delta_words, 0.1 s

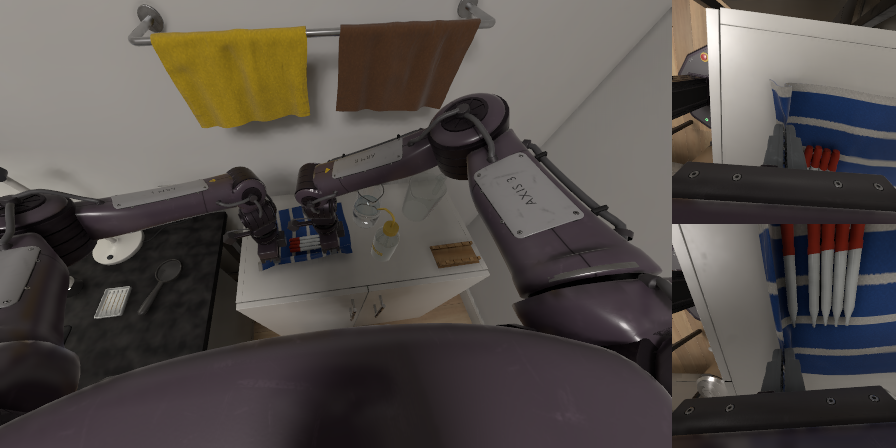R -9 636 313, 13 99 -9, -15 11 98, 2. L -182 637 282, 1 100 -10, -19 10 98, 2. Base. Camera 1040, 0 84 54, 100 0 0

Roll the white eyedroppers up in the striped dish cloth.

R left 1 away 11 tipnear 2 tipright 2 close 2 L left 2 up 1 away 11 tipnear 2 close 2 B500500500
